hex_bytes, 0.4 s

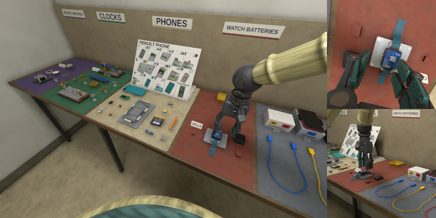R 262 440 374, 0 100 -1, -89 0 45, 56. Base. Camera 515, 0 66 75, 100 0 0

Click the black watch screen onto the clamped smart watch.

69A4C88587F38067E180D800800800
